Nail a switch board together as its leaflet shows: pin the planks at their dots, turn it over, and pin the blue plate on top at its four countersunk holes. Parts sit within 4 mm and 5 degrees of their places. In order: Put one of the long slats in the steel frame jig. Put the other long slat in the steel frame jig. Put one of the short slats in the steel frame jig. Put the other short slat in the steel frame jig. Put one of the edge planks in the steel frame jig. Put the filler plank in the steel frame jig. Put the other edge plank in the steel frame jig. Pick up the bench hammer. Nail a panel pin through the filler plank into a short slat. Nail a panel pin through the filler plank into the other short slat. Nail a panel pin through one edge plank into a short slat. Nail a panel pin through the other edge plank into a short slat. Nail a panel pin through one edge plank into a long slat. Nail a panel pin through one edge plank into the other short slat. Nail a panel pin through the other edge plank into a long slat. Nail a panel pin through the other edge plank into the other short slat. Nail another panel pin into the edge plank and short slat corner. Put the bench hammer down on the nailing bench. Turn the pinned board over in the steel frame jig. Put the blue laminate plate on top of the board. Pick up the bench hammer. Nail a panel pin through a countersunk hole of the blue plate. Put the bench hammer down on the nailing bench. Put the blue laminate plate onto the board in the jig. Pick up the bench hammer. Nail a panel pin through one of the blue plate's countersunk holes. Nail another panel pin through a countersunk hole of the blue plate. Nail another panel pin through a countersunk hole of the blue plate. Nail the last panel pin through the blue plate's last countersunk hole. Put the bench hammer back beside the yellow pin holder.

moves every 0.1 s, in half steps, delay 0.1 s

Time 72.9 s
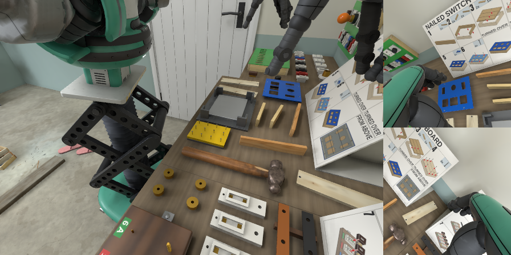C539 R539523309501600500600499495096t515488623i521606624m504606625r487607622l472604602e437494278 L554529409500600500400500505096t515512623i521394624m504394625r487393622l472396602e511503492

hold
B499501495
B497505482
B494511465
B492516449
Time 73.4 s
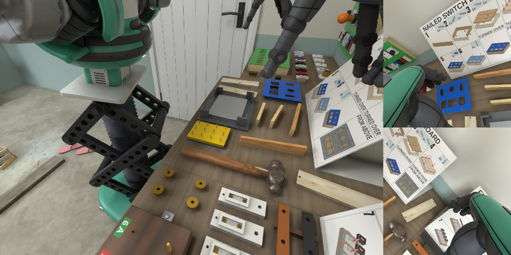C539 R535523306501600500600499491096t515488623i521606624m504606625r487607622l472604602e434494279 L554529406500600500400500508096t515512623i521394624m504394625r487393622l472396602e512503491

R496496505 B490519437
B489521430
B489522429
B490521434
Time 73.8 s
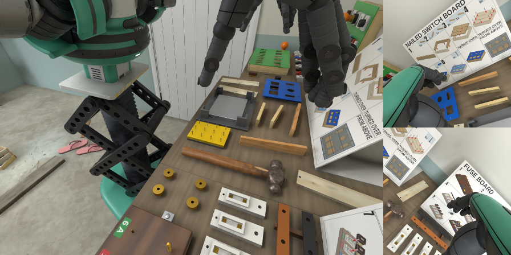C539 R512523298501600500597499474096t515488623i521606624m504606625r487607622l472604602e410494288 L548529393500600500403500526096t515512623i521394624m504394625r487393622l472396602e522503484

B491517444
B493512459
B496507477
hold
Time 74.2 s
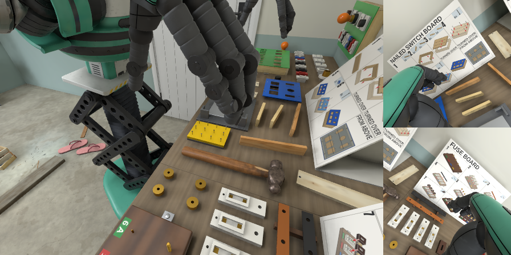C539 R493523294501600500592499461096t515488623i521606624m504606625r487607622l472604602e388494300 L542529383500600500408500539096t515512623i521394624m504394625r487393622l472396602e530503475

hold
hold
hold
hold
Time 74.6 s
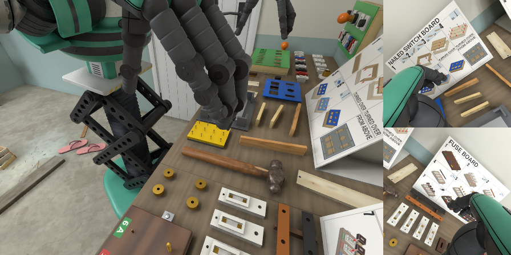C539 R492523293501600500592499460096t515488623i521606624m504606625r487607622l472604602e387494301 L543529382500600500408500540096t515512623i521394624m504394625r487393622l472396602e531503475

hold
Lr500502501
Li501500500m501500500r500525500l501510505
Li502500500m502500500r501555484l504540505
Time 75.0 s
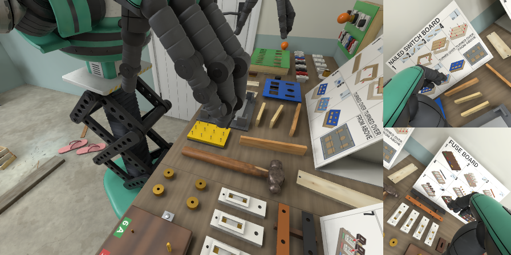C539 R492523294501600500592499460096t515488623i521606624m504606625r487607622l472604602e387494301 L542529383500600500408500539096t515512623i521394624m504394625r488395622l472396602e531503475

Li502500500r502559458l507562483
Lr502537446l506551456
Lr501512463l503524457
Lr501501485l500502474
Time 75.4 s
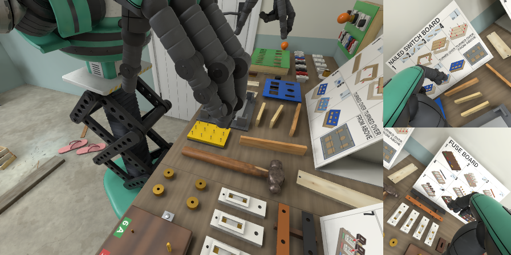C539 R492523294501600500592499460096t515488623i521606624m504606625r487607622l472604602e387494301 L542529383500600500408500539096t515512623i523394624m506394625r490460574l479462576e531503475

Lr500500496l500500494
L504504500t500497501i501506501m500503500r500500498l500499496
L520522498500502500500t500491501i501512501m500509500r500500499
L541544496500504500500t500489501i500514501m500512500
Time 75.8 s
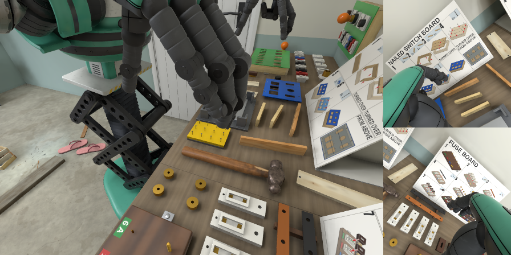C539 R492523294501600500592499460096t515488623i521606624m504606625r487607622l472604602e387494301 L543529383500600500408500540096t515511624i524399625m506396625r490460566l478461561e531503475

L563566495500506500500t500489500i500512500m500512500
L575578493500506500500t500488500i500511500m500512500
L579584493500506500500t500487500i500511500m500512500
L579584493498508499500t500486500i500511500m500512500e499534502
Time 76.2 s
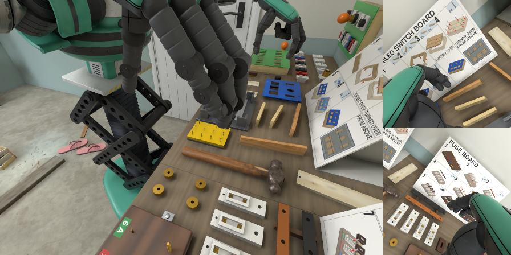C539 R492523294501600500592499460096t515488623i521606624m504606625r487607622l472604602e387494301 L556543381499600501410499543067t515495624i524415626m506411625r490460566l478461560e531509476

L581584494499508497500t500488500i500512500m500512500e499532497
L581584494499508497500t500490500i500510500m500512500e499532493
L579586493498506499500t500491500i500506500m500505500e498534484
L578586492498506499500t500498500i500503500m500505500e498534480
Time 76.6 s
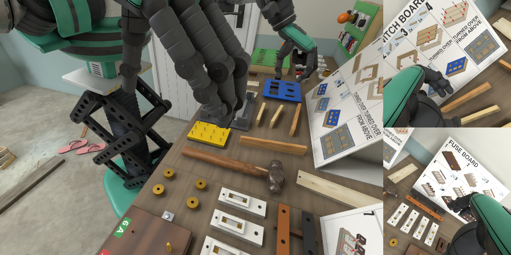C539 R492523294501600500592499460096t515488623i521606624m504606625r487607622l472604602e387494301 L572560380500600501412499548038t515481624i524429626m506427625r490460566l478461560e531516475

L569582493499506497500t500497500m500503500e497532477
L553578495499506497500i500502499m500502499e496532479
L529564498t501489498i499506499m500505499r500500498l501500498e496526485
L512548499t500498500i500501500m500501500r500500499l501500500e496520494
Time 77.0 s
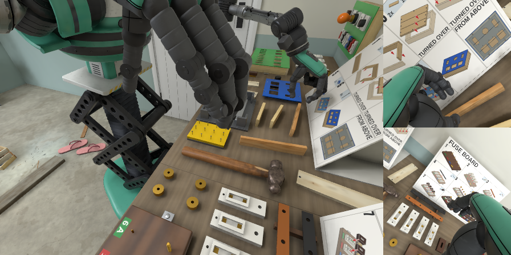C539 R493523294501600500592499460096t515488623i521606624m504606625r487607622l472604602e387494301 L585577379500600501414499552031t515477624i524432625m506430625r490460566l478461560e531522471

L503526499t500493498i500503499m500504499r500500499l501500499
Lt499504501i500497501m501498501r500500501l500500501
hold
Lm500498501
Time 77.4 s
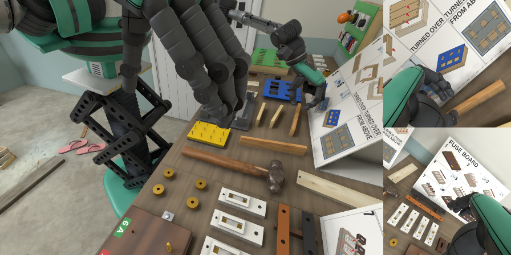C539 R492523294501600500592499460096t515488623i521606624m504606625r487607622l472604602e387494301 L585582379500600501414500552025t515473624i523433625m506432625r490460565l479461559e530525469

Li500499500
hold
hold
L498498499
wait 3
L500522500
L499544497
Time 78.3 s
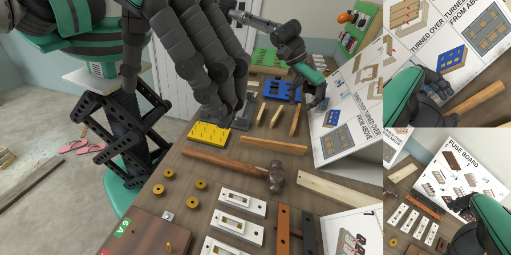C539 R492523294501600500592499460096t515488623i521606624m504606625r487607622l472604602e387494301 L585581379500600501414500552030t515476625i523431626m506431625r490460566l479461560e530525470

L499554497
L500544496
L499526497
hold
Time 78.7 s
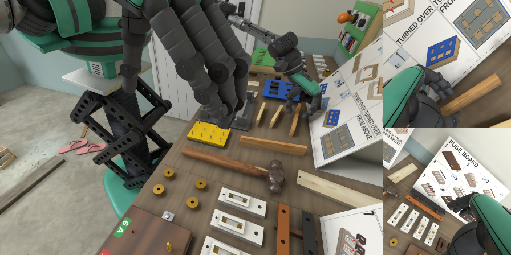C539 R492523294501600500592499460096t515488623i521606624m504606625r487607622l472604602e387494301 L585590378500600501415500552030t515476625i523431626m506431625r490460566l479461560e529529468

hold
hold
Lt500494500i500506500m500505500
hold
Lt500494500i500506500m500505500
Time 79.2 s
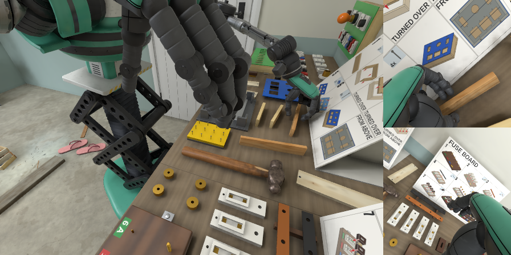C539 R492523294501600500592499460096t515488623i521606624m504606625r487607622l472604602e387494301 L585592378500600501415500552028t515475625i523432626m506432626r490460566l479461560e529530468

Lt500495500i500506500m500505500
Lt500495500i500506500m500505500
Lt500495500i500506500m500506500
Lt500495500i500506500m500506500
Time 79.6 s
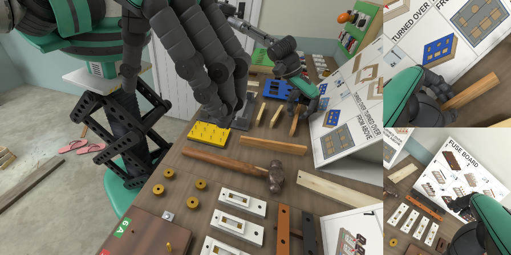C539 R492523294501600500592499460096t515488623i521606624m504606625r487607622l472604602e387494301 L585592378500600501414500552013t515467625i523441626m506439626r490460566l479461560e529530468

Lt500497500i500503500m500506500
Lt500498499i500503499m500501499
Lt501490497i499506498m500503498r500500499l500500499
Lt502481493i498509496m500507496r500500497l500500497
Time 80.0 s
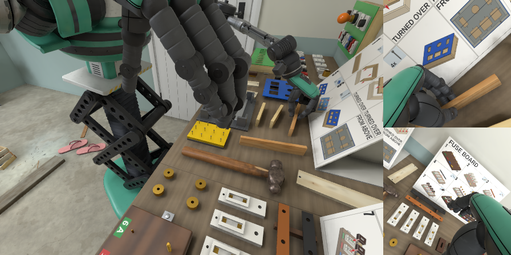C539 R492523294501600500592499460096t515488623i521606624m504606625r487607622l472604602e387494301 L585591378500600500414500552007t515466625i524444626m506443626r490460566l479461560e529530468

Lt503476491i497512495m499510495l501500497
Lt503478491r500500497
Lm499511495r500500497l501499498
Lm500510495l501499498
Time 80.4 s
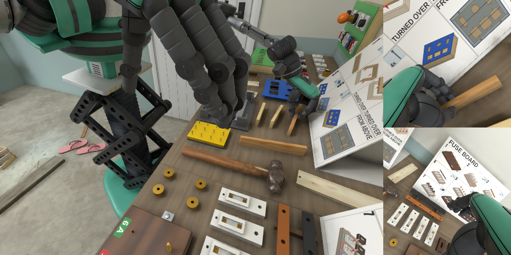C539 R492523294501600500592499460096t515488623i521606624m504606625r487607622l472604602e387494301 L585592378500600501414500552005t514464624i523444626m506443625r490460563l479461557e529530468

Lr500500497l500500498
Ll500500498
L500496500r500499497l500500498
L500476500
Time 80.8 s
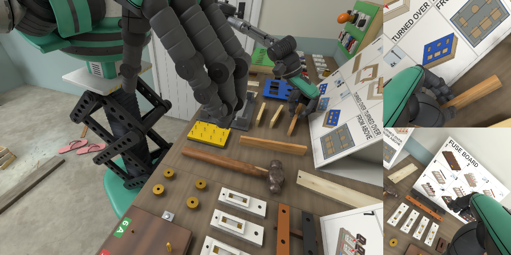C539 R492523294501600500592499460096t515488623i521606624m504606625r487607622l472604602e387494301 L585592378500600501414500552005t515463624i523444626m506443625r490460560l479460554e529530468

L499450502r500499498l500499498
L494424504e509466515
L482414507500498500500e508460521
L452432514499496502500r499499499l500499499e504470537
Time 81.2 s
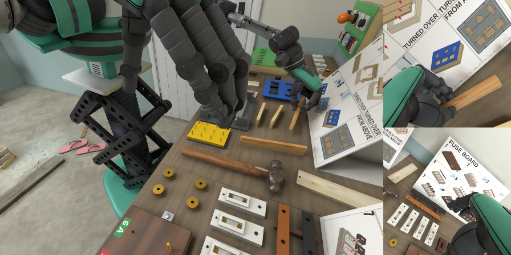C539 R492523294501600500592499460096t515488623i521606624m504606625r487607622l472604602e387494301 L585583378501600500414500552005t515463624i523444626m506443625r490459557l478459552e530526469

L423462525499492502500
L405486533502490501500
L402496536502490501500
L400500535502490501500
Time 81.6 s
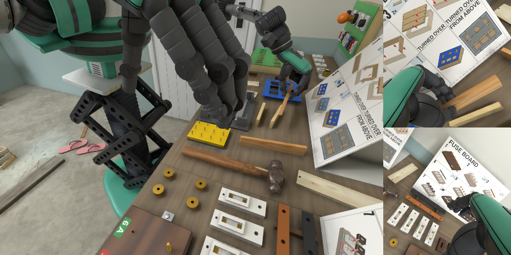C539 R492523294501600500592499460096t515488623i521606624m504606625r487607622l472604602e387494301 L571573382501600500412501547005t515463624i523444626m506443625r490458556l478458551e530522478

L402504534501490503500e493500536
L410508531501490503500e494500528
L425516526502492501500
L452526516
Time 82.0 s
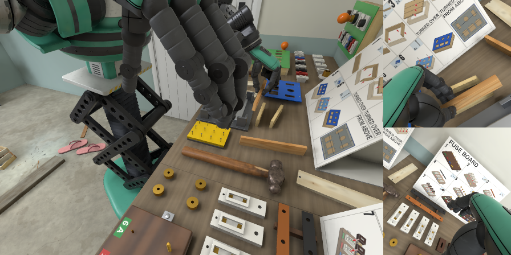C539 R492523294501600500592499460096t515488623i521606624m504606625r487607622l472604602e387494301 L552574389501600500409501541005t515463624i523444626m506443625r490458556l478458551e528523486

L479532508t503479492r500499499
L495524502
L500510500499500502500
L498500499
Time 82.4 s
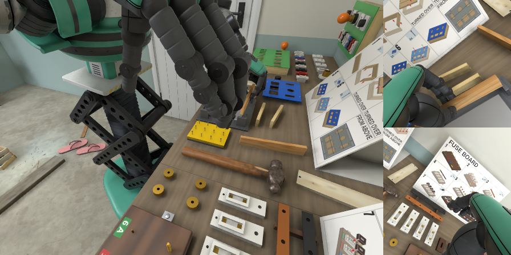C539 R492523294501600500592499460096t515488623i521606624m504606625r487607622l472604602e387495301 L546579392501600501408500540005t515463624i523444626m506443625r490457556l478458551e528526487

hold
hold
L500500504503496497500
L499500506504494495500
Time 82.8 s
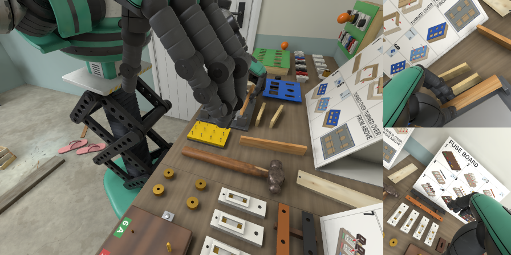C539 R492523294501600500592499460096t515488623i521606624m504606625r487607622l472604602e387494301 L546579391500600500408500540005t515463624i523444626m506443625r490457556l478458551e527526487

L499498506504494495500
L499500506502494495500
L500506504
L499512502
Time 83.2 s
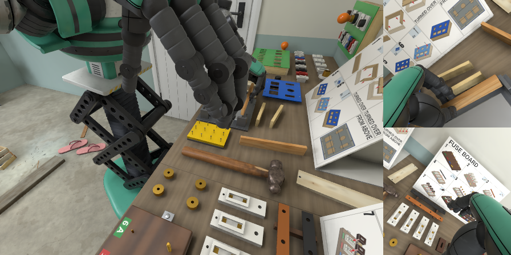C539 R492523294501600500592499460096t515488623i521606624m504606625r487607622l472604602e387494301 L546579393503600503407502536005t515463624i523444626m506443625r490457556l478458551e528526486

L499510497
L498506495
L498508495497500503500
L501514498492500503500
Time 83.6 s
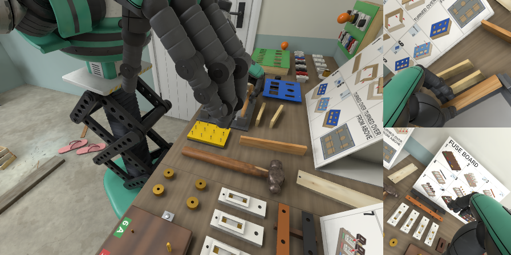C539 R492523294501600500592499460096t515488623i521606624m504606625r487607622l472604602e387494301 L546581392504600503406503535005t515463624i523444626m506443625r490457556l478458551e528527486

L504522502492500503500
L506524501
L504524500
L503520499
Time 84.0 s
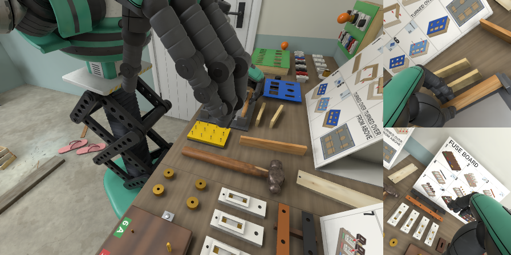C539 R492523294501600500592499460096t515488623i521606624m504606625r487607622l472604602e387494301 L546585392502600499406502535005t515463624i523444626m506443625r490457556l478458551e527529487

L500518500e501500498
L499516502
hold
hold
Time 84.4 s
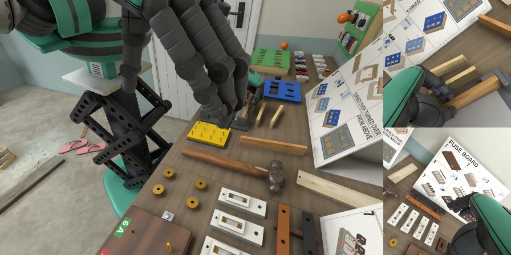C539 R492523294501600500592499460096t515488623i521606624m504606625r487607622l472604602e387495301 L547589392502600499406502535005t515464624i523444626m506444625r490457556l478458551e527529487

hold
L500500500t503484494i499509497m499508496
Lt501494499i500503499m500503499
Lt500501500i500499500m500499500
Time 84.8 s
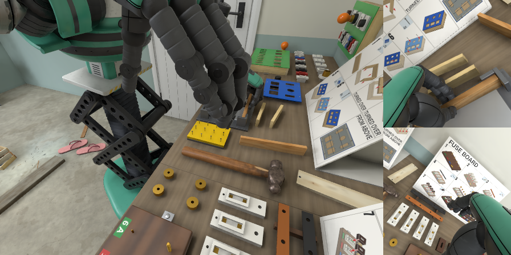C539 R492523294501600500592499460096t515488623i521606624m504606625r487607622l472604602e387495301 L547589392502600499406502535005t515464624i524444626m506443625r490457556l478458551e527530487

Lt500501500i499499500
Lt500501500i499498500m500498500
Lt500502500i499498500m500498500
Lt500505500i500493500m500494500r500501501l500501501
Lt500508500i500491500m500493500r500501502
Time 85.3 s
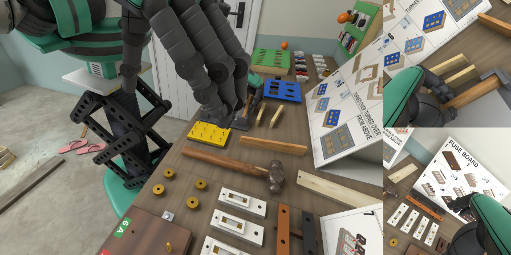C539 R492523294501600500592499460096t515488623i521606624m504606625r487607622l472604602e387495301 L547590392502600499406502535010t515466625i523442626m506441625r490457556l478458551e527530487

Lt500505500m500494500r500500505l501502505
Li501497500r500501504l501501503
Lr500501507l501501506
hold
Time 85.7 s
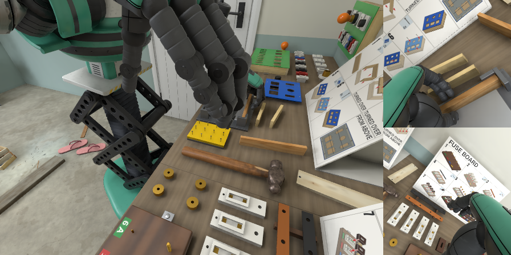C539 R492523294501600500592499460096t515488623i521606624m504606625r487607622l472604602e387495301 L547590392502600499406502535024t515473625i523433626m506434625r490458560l478460555e527530487

Lr500501504l500501504
Lr500500502
Lr500500501
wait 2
L500470500t500503500i500497500m500497500
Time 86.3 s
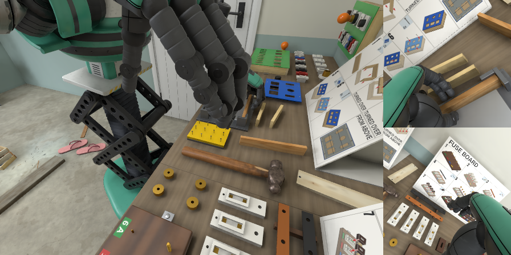C539 R492523294501600500592499460096t515488623i521606624m504606625r487607622l472604602e387495301 L547590392502600499406502535024t515473625i524433626m506434625r490460566l478461559e527530487

L501440498500502500500
L500418489501510498500
L501422478503520497500
L502446466503530497500
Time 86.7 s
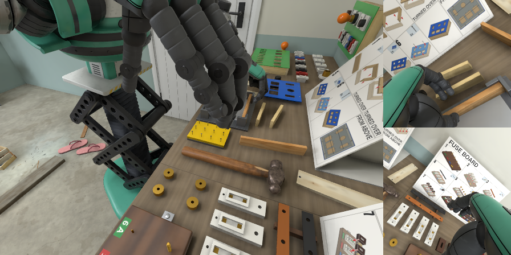C539 R492523294501600500592499460096t515488623i521606624m504606625r487607622l472604602e387495301 L547580392502600499407503537030t514475625i524431626m506431625r490460566l478461559e527526487

L503478458504536495500e507482484
L502498455504540495500e506488481
L504500456502542495500
L503502458502540495500
